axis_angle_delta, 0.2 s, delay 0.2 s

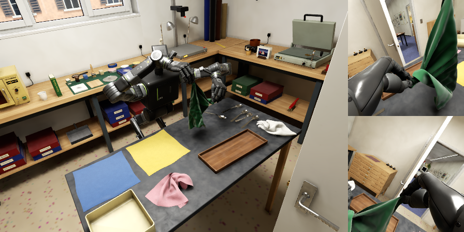R 545 -91 389, 52 27 -81, 81 14 57, 0, tips 13 44 125, 22 49 125, 5 50 125, -12 48 122, -28 49 109. L 553 66 214, 19 -49 -85, -91 24 -34, 0, tips 17 -40 125, 23 -52 126, 6 -47 125, -13 -47 122, -27 -49 109. Base. Camera 1319 -738 823, -70 46 -54, 59 80 -8

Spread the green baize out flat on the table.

right position: 0.0 0.0 0.0; thumb: 0.6 3.5 -1.9; index: -0.3 -2.1 -1.1; middle: 0.0 -1.0 -0.5; ring: 0.0 0.0 0.0; little: 0.0 0.1 0.0
left gripper: 2.5; thumb: -0.2 1.6 -0.1; index: -0.2 -1.7 -0.1; middle: -0.2 -2.0 0.0; ring: 0.0 -1.6 -0.1; little: -0.1 -1.8 0.0
base: 0.0 0.0 0.0
